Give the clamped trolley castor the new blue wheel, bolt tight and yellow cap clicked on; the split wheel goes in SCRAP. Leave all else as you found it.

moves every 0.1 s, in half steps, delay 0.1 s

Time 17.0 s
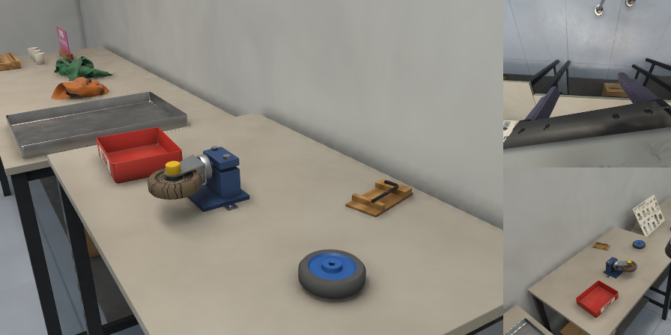C522 R407562381500600500428500570110e376517465

hold
R506502510
R516506528
R534512557
R553518587
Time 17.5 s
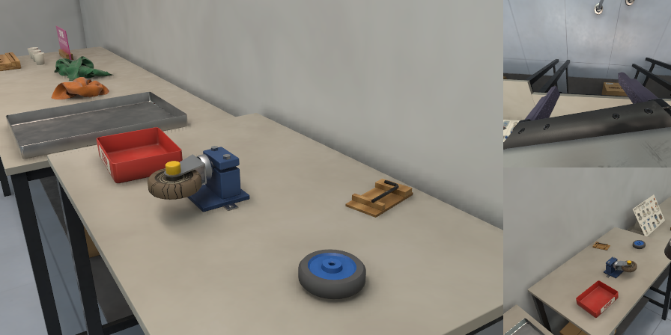C522 R409563384500600500428500570110e375518467

R565524610
R571526620
R573528621
R574526622
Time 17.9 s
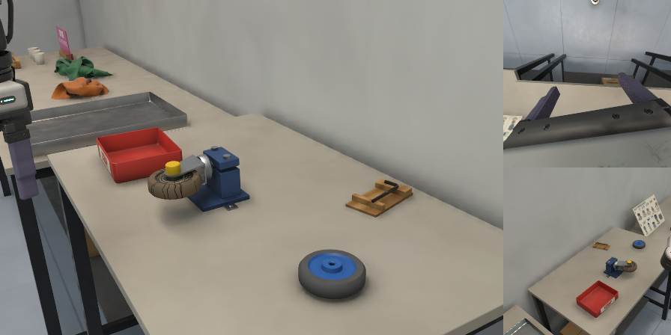C522 R423567406500600500428500570110e368523476

R574526622
R574526622
R574526620
R573528621
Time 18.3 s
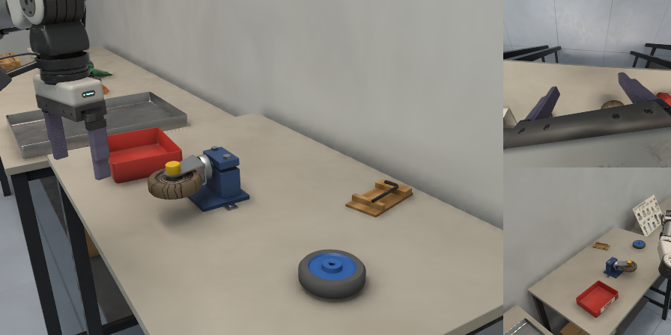C522 R438573431499600500428500570110e363528481

R574526622
R575528621
R575526618
R572528614
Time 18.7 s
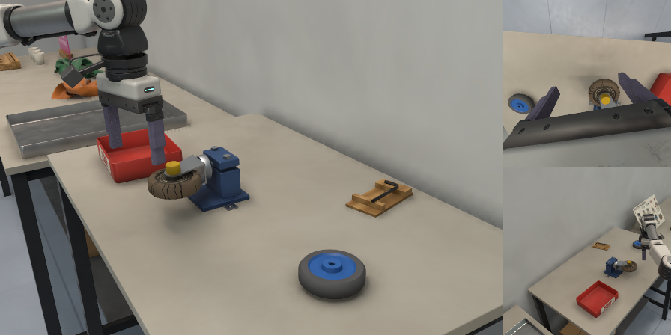C522 R452578456499600500428500570110e365531481

R562522596501500498500
R544516567
R525506536
R513502514
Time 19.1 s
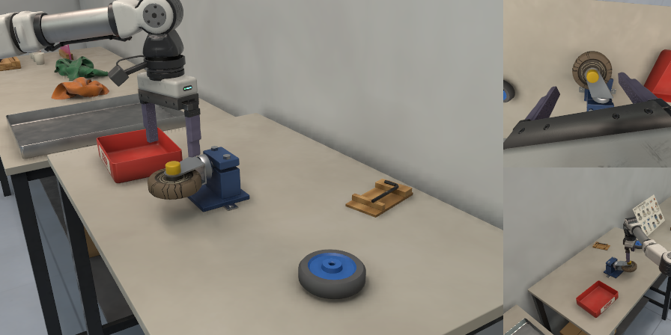C522 R463582474500600500428500570110e372534474

hold
R501500498500500500500
hold
hold
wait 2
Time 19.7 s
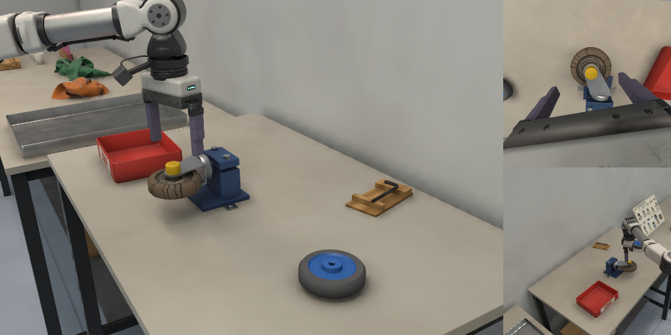C522 R464582475500600500428500570110e373534473

R494510503500500500460
R485522505500500500460
R484538507500500500460
R491544504500500500460
R497540501500500500460
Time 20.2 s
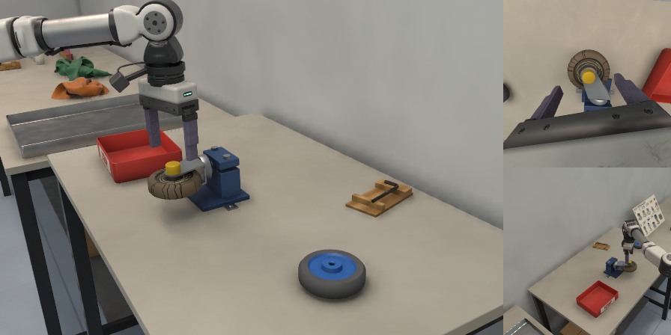C522 R462586475500600500428500570089e371536476

R500528500500500500471
R500514500
hold
R500500500
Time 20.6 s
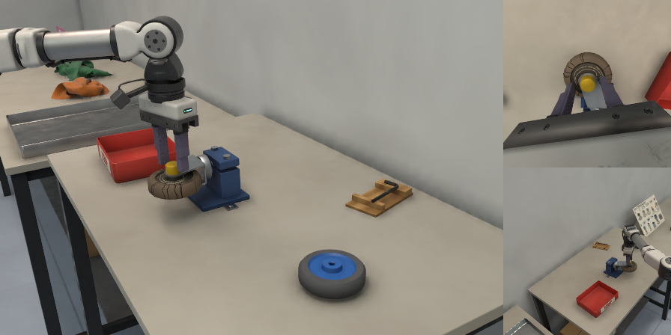C522 R461592476500600500428500570046e370539476

R500500500500500500460
R500500500500500500460
R500500500500500500468
hold
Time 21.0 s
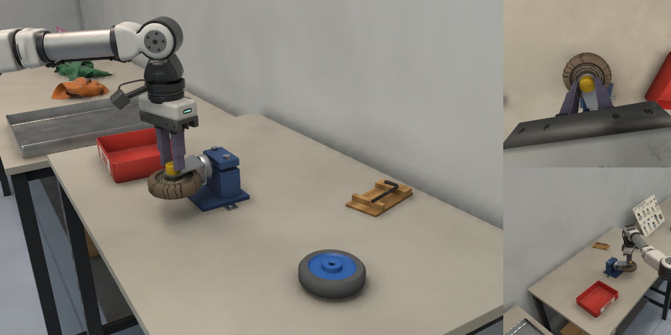C522 R461592476500600500428500570027e370539477

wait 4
R503486499
R503470499
R499450502498498499500
R493448505500492500500
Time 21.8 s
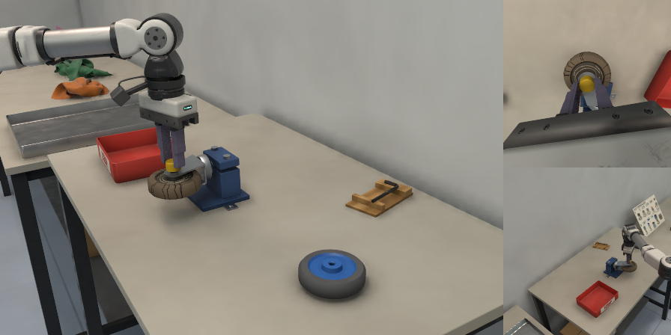C522 R461590476500600500428500570027e371537476

R473460522500474500500
R451482536500456500500
R428512555500434500500
R415534562500420500500
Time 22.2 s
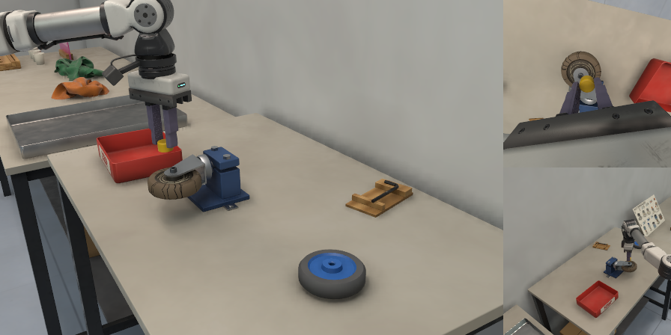C522 R457582479500600500418500557027e366534480

R415556562499412502500e417534558
R424568555499410502500
R441584545499412502500
R456594532500418500500
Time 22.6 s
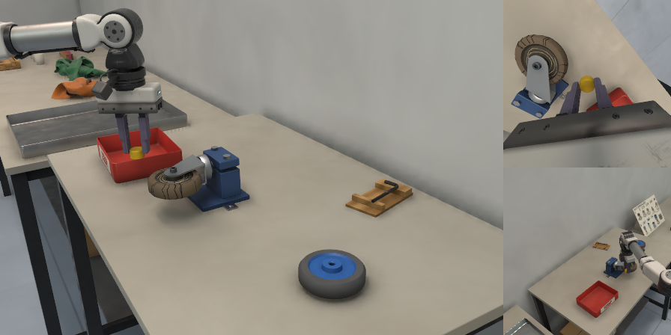C522 R440592492500600500400500502027e349539492

R474596517500440500500
R488588509500466500500
R496562502
R499536502500496500500
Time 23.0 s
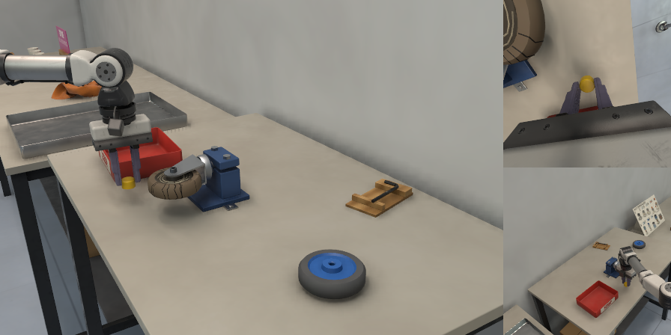C522 R434611496500600500408500460027e343548495

R500514500
hold
hold
hold
hold
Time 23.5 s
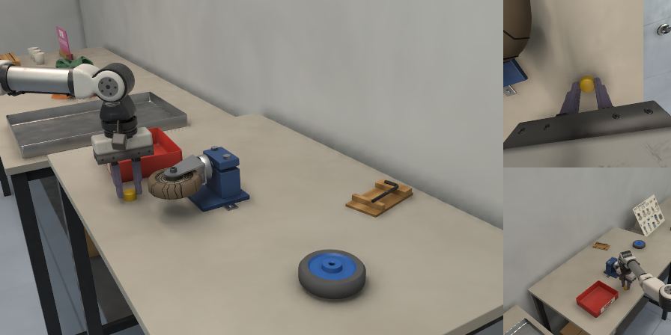C522 R434616497500600500409500458027e343551495

R500500500500500500520
hold
hold
hold
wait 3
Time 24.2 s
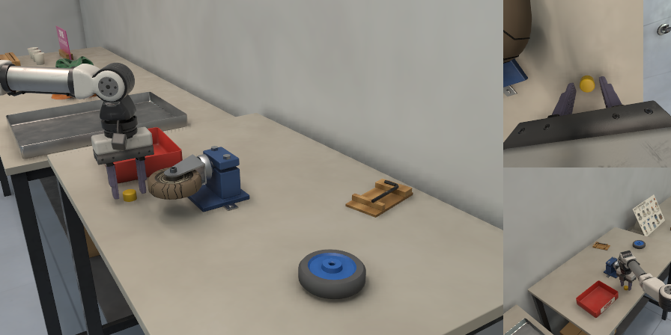C522 R434616496500600500409500458047e343551495

hold
R500490500
R500472500
R499448502500488500493
R499428502500470500500
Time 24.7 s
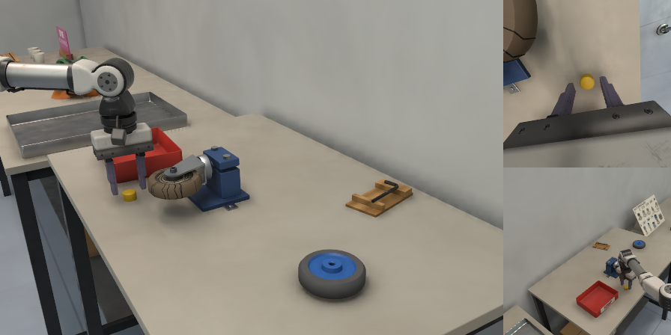C522 R434612497500600500409500458047e343549495

R500414500500446500500
R500412500500426500500
R500414500500416500500
R499418502499414502500
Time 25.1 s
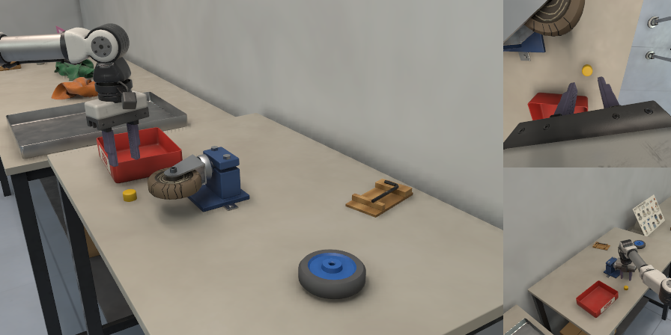C522 R434595497500600500434500425040e342541495

R500430500499428502500
R500452500500448500500e506480497
R500474500500470500500
R500490500
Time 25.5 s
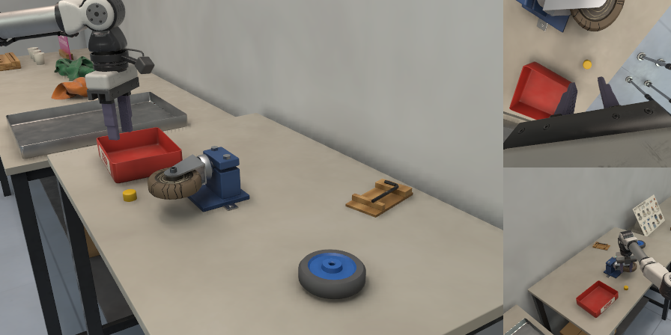C522 R434583497500600500473500404040e343534495

hold
R500500500500500500500
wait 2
B501498500
B504494499
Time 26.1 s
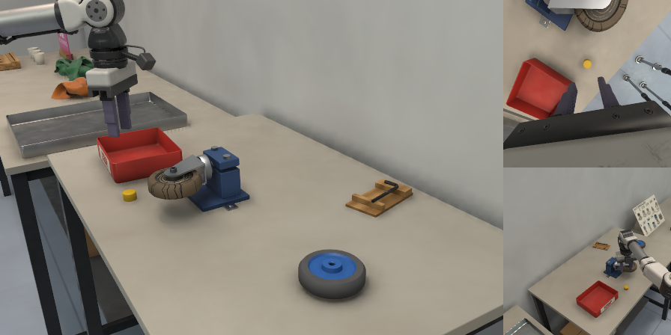C522 R434582497500600500476500403040e343534495

B507490498
B510485497
B512481497
B515476497
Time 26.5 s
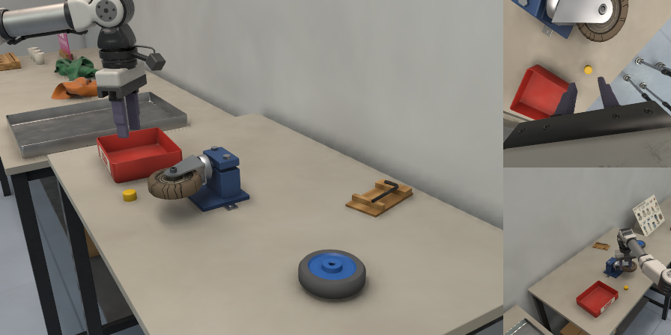C522 R440582495500600500476500403040e347534493

B518473496
B520469495
B522466494
B524463494
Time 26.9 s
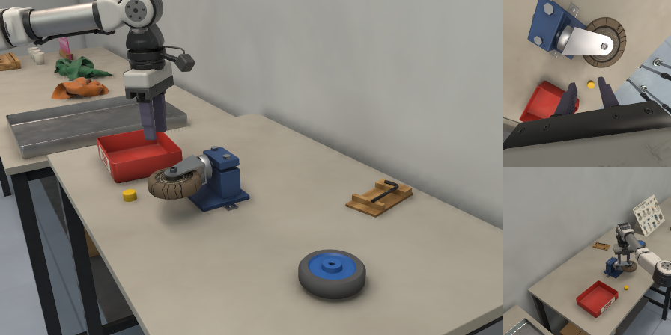C522 R454582490500600500474500403040e361534490

B525461494
B527458493
B528456493
B529454492
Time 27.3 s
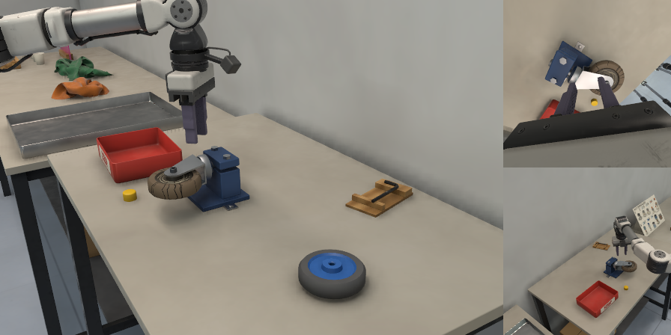C522 R475582483500600500473500404040e382534485

B530453493
B531453492
B531453493
B530453492
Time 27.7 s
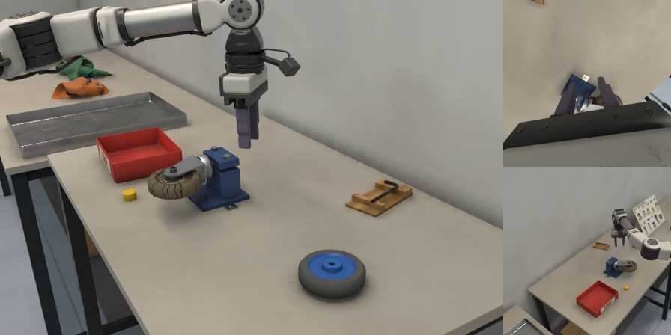C522 R500582473500600500471500404040e406534478

B530453492
B530453492
B529455493
B528457494
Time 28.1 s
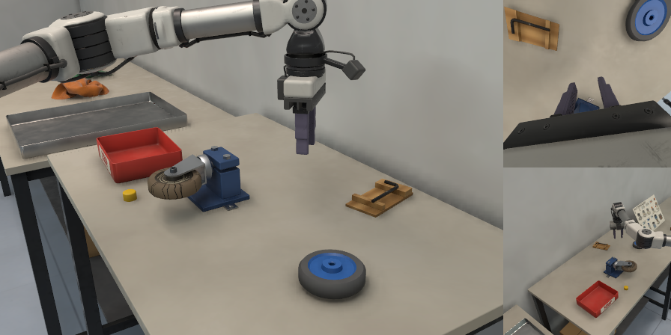C522 R524582464500600500469500405040e431534470

R500500500 B526460494
B525462494
B523465494
B521467494
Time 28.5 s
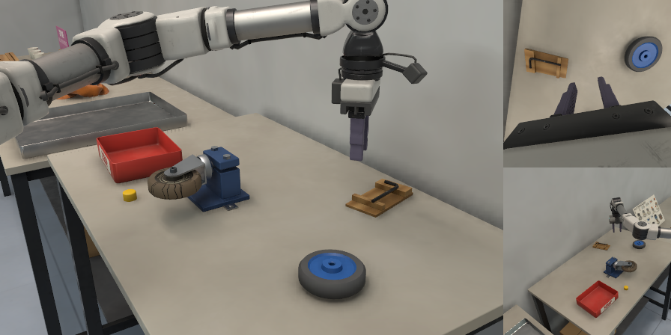C522 R545582455500600500467500406040e452534463

B518471495
B516475496
B513479497
B511483497
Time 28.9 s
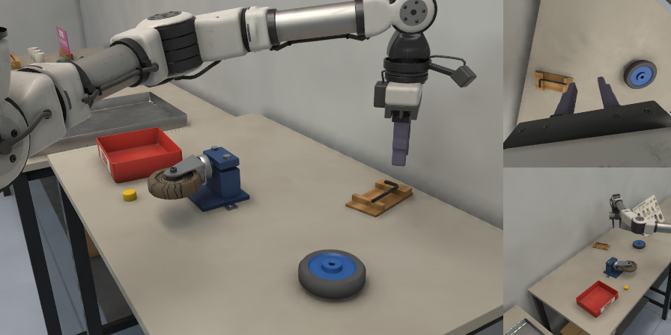C522 R560582449500600500466500406040e468534457

B508488498
B505492499
hold
hold
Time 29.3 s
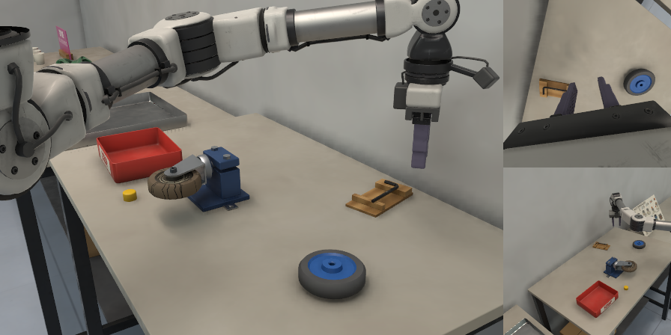C522 R565582446500600500465500406040e474534455

hold
E507501
E530503
E563506
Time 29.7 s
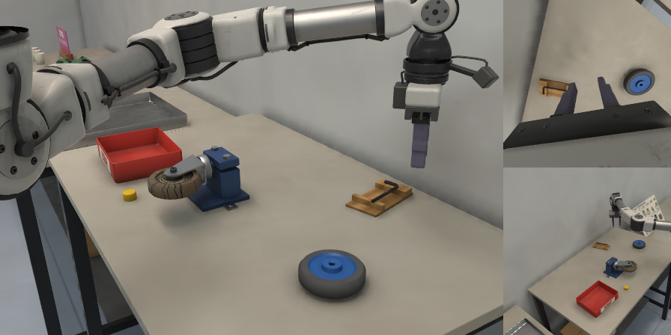C522 R565582446500600500465500406040e474534455

E595510
E613512
E611512
E588509
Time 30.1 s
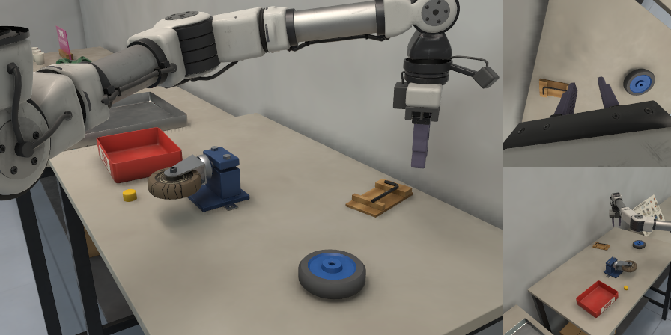C522 R565582446500600500465500406040e475534455

hold
hold
hold
hold
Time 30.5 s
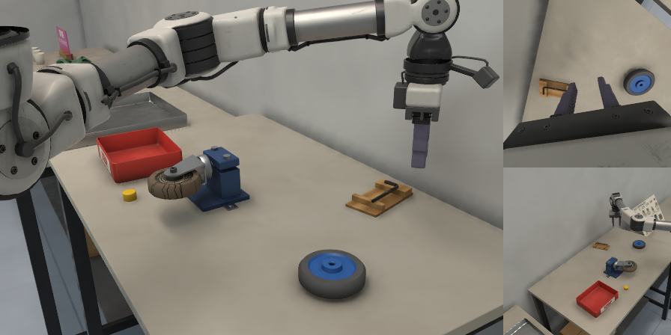C522 R565582446500600500465500406040e475534455

hold
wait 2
R500484500
R500472504501496502500
R500474516506482506500
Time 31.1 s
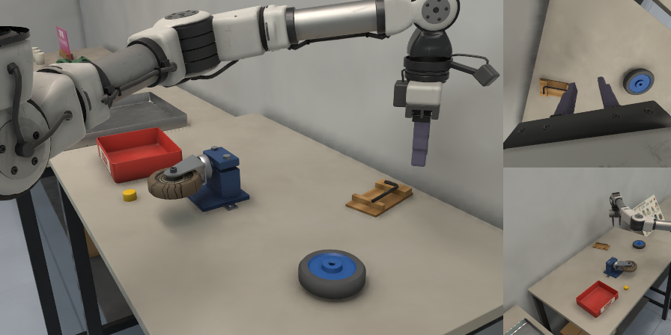C522 R565580446500600500465500406040e475533455

R500492531513466511500
R503522547521448516500
R503548559526436517500
R503560563533430516500
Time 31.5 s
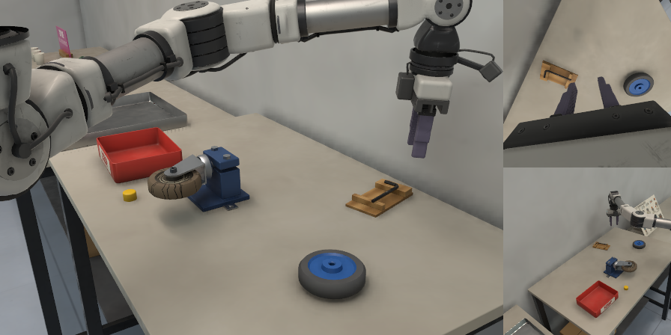C522 R565581454491599509492508401040e479530452

R503562563538428512500
R503562563540428509500
R501564564543432505500
R497564562541440503500
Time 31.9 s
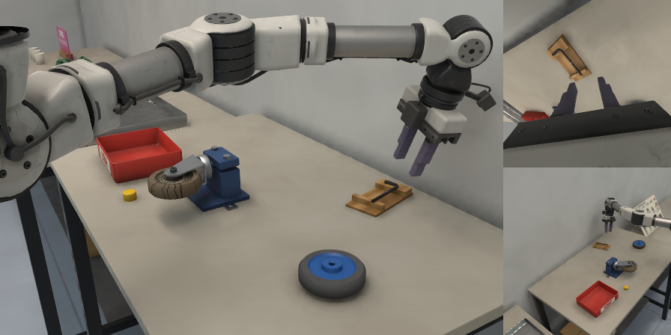C522 R566593467475594525538533414040e489534445

R496562556536450502500
R491554540523470500500
R489542525512486500500
R492528514
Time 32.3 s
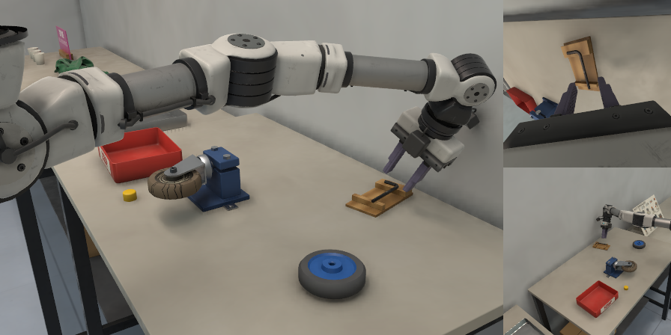C522 R564603477467587536561549438040e496541439

hold
R500504500
hold
hold
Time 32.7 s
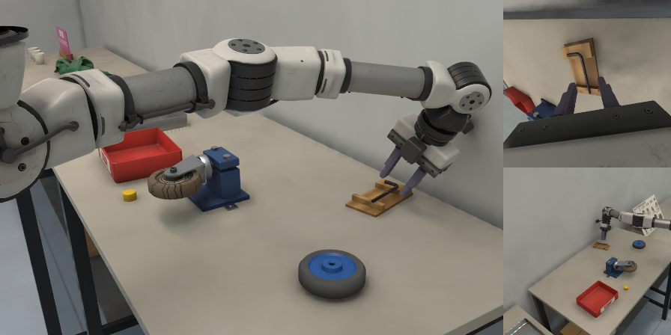C522 R564605478467587537562549439040e495543439

R494518506498502504473
R488532514498504504500
R484538516
R488530512
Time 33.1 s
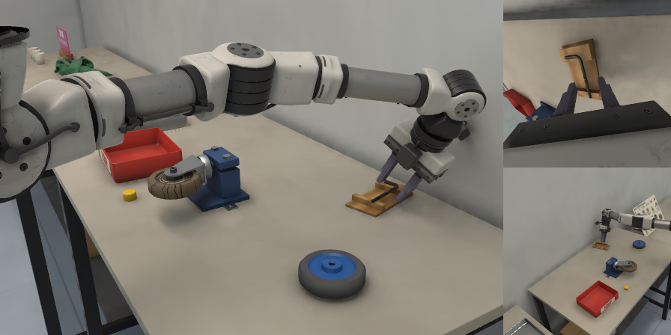C522 R563610480466587537560550437039e494544440

R492522507
R494516506
R496508505
hold
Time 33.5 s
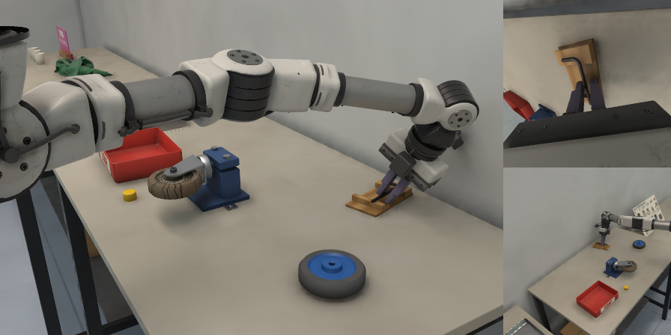C522 R561613481466587536560550437012e494547440

R498504501500500500487
hold
hold
hold
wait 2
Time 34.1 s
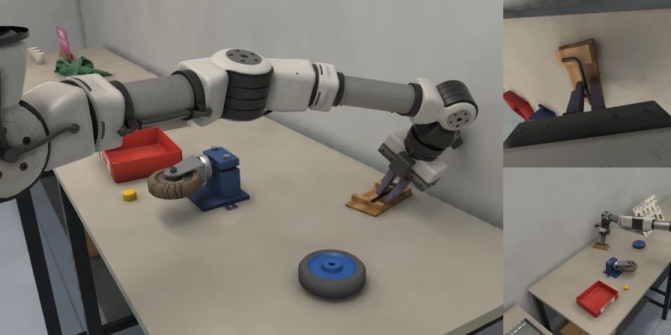C522 R561613481466587537560550437012e494547441

hold
hold
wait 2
R498484501499502503500
R496464500498506504500
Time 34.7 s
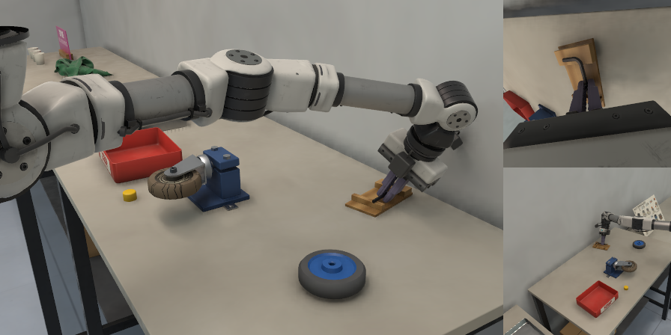C522 R561614481466587537560550437005e494547441

R482440501494524510500
R463428501491542520500
R444426503488560530500
R434434502483572538500
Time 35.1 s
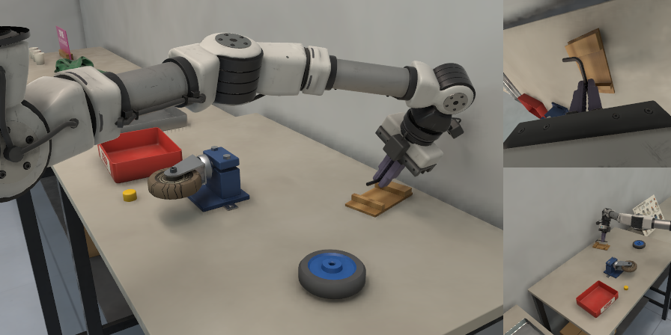C522 R557604482465585539546552427005e489540445

R428444503480576545500
R425450503479576547500
R422456502479576547500
R418462502479574550500e429454526
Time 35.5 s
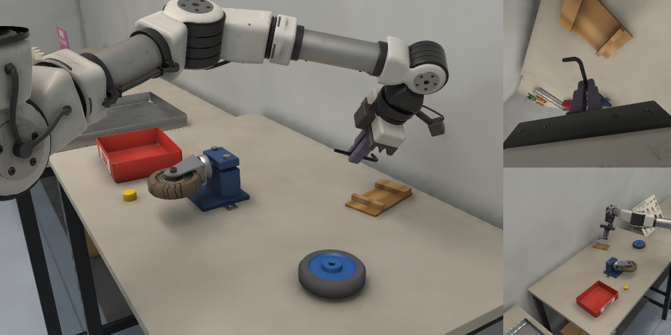C522 R543592482463580548488547412005e475528453

R413470503480572552500
R413476503479570554500
R412480501479570554500
R412480501478568557500
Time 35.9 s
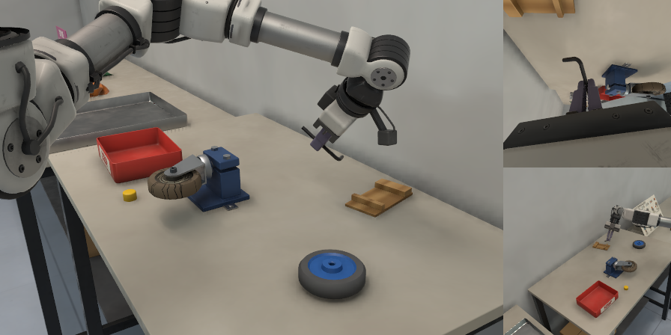C522 R526586483462574556434520428005e461518458

R410482502477566560500
R411480504478564562500
R410480502477562563500
R410480502478560564500e435468497
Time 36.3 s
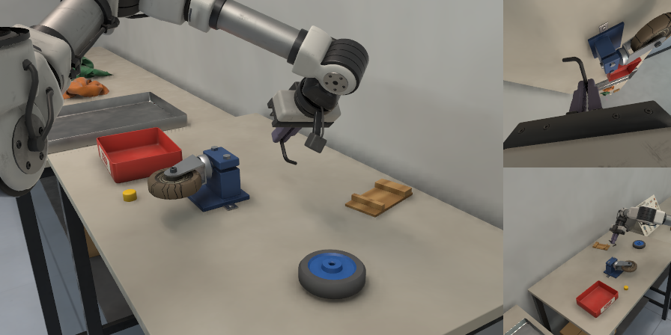C522 R508582483461567563408478467005e448508458

R410482502477558567500e431482501
R411482504477556567500e424496506
R413480503477554567500e428486496
R414482500478552569500e427490495
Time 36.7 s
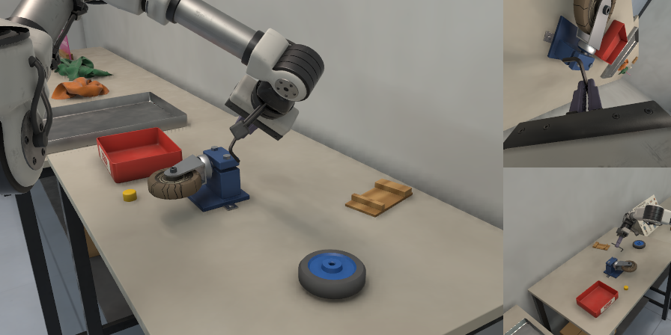C522 R490578484459559570424436510005e433503458

R419494501479548566500e439492492
R431510501481540558500e445512502
R456528501488524538500e471524510
R481538500494512517500e494530513
